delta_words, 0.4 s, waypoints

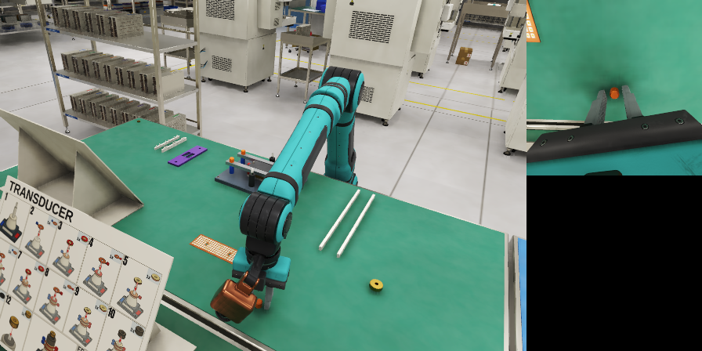R 27 643 563, -1 100 0, 97 1 -26, 29. Camera 1460, 3 50 86, 100 -6 0

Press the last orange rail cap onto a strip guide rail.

R down 1 close 29
